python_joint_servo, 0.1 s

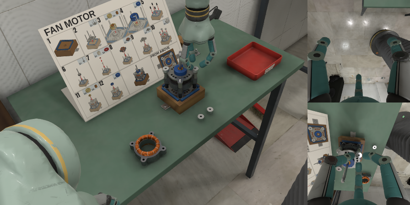R joints 103 46 -101 92 -115 106 65, 532 -284 145, 0 0 -100, -59 81 0, 24, tips 0 -20 146, 17 10 147, -17 10 146. L joints 114 44 -104 85 -112 115 -88, 539 290 231, 0 0 -100, 0 -100 0, 142, tips 0 82 147, 71 -41 147, -71 -41 147. Torso joints 350. Base. Camera 377 362 676, 29 -63 -72, -93 -35 -7
right.servo_j([1.794, 0.804, -1.764, 1.605, -2.010, 1.857, 1.134])
right.gripper.move(0.024)
right.move_thumb(0.000, -0.020, 0.146)
right.move_index(0.017, 0.010, 0.147)
right.move_middle(-0.017, 0.010, 0.146)
left.servo_j([1.984, 0.760, -1.815, 1.489, -1.948, 2.009, -1.534])
left.gripper.move(0.142)
left.move_thumb(0.000, 0.082, 0.147)
left.move_index(0.071, -0.041, 0.147)
left.move_middle(-0.071, -0.041, 0.147)
torso.move(0.350)
base.move(0.000, 0.000, 0.000)

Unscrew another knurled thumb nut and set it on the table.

right.servo_j([1.738, 0.813, -1.724, 1.613, -2.050, 1.859, 1.473])
right.move_thumb(0.000, -0.020, 0.147)
right.move_index(0.017, 0.010, 0.146)
